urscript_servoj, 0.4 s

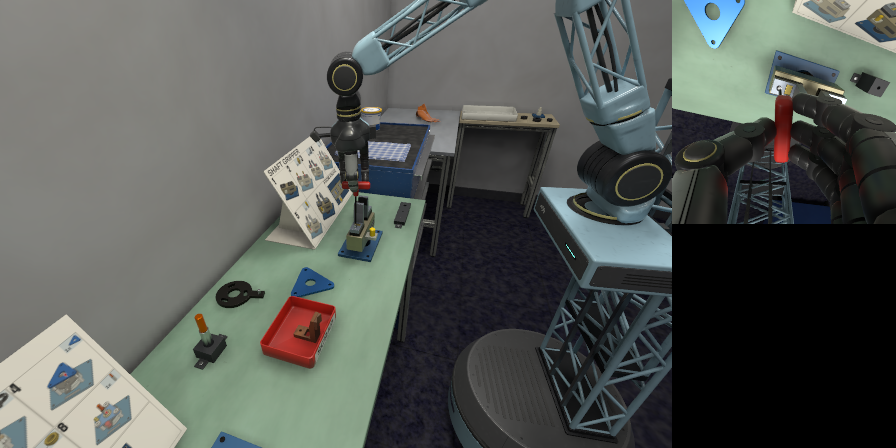R joints -5 25 -1 97 -5 62 91, 706 33 1126, -5 -8 -100, 11 -99 7, 12, tips 0 -19 176, 30 16 177, 0 16 177, -30 16 178. Torso joints 531. Camera 573 858 1511, 19 -82 -53, -98 -20 -4
servoj([-0.0934, 0.4277, -0.0131, 1.6950, -0.0808, 1.0738, 1.5814])
rq_move(235)
set_thumb([0.000, -0.019, 0.176])
set_index([0.030, 0.016, 0.177])
set_middle([0.000, 0.016, 0.177])
set_ring([-0.030, 0.016, 0.178])
set_torso([0.531])

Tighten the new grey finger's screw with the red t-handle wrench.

servoj([0.0247, 0.3958, 0.1512, 1.7516, -0.1825, 0.9951, 0.9131])
rq_move(255)
set_thumb([0.000, 0.003, 0.166])
set_index([0.030, 0.002, 0.172])
set_middle([0.000, 0.006, 0.173])
set_ring([-0.030, 0.003, 0.172])
